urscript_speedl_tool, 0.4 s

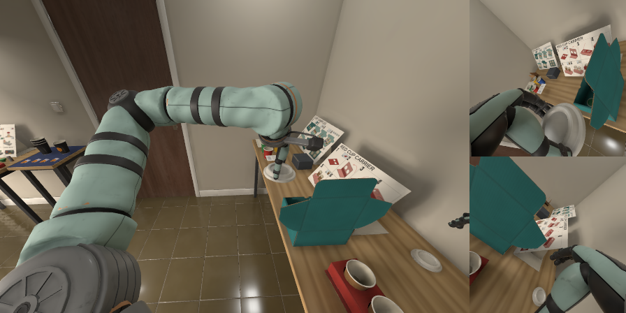R 533 362 196, 1 100 0, 19 0 98, 81, tips 13 -16 100, 18 96 101, 3 95 102. L 113 241 347, 1 100 0, -41 0 -91, 57, tips 13 -2 105, 17 -72 106, 3 -72 105. Base. Head 34 29. Camera 1493, -1 51 86, 100 2 0

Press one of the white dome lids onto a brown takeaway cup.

speedl(in_tool([-0.002, -0.003, -0.001, 0.00, 0.00, 0.00]), a=5) # right
rq_move(0) # right
set_thumb([0.000, 0.000, 0.000]) # right
set_index([0.000, 0.000, 0.000]) # right
set_middle([0.000, 0.000, 0.000]) # right
speedl(in_tool([0.003, 0.003, -0.002, 0.00, 0.00, 0.00]), a=5) # left
rq_move(121) # left
set_thumb([0.000, 0.000, 0.000]) # left
set_index([0.000, 0.000, 0.000]) # left
set_middle([0.000, 0.000, 0.000]) # left
set_base([-0.054, -0.194, 0.350])
set_head([0.00, 0.00])
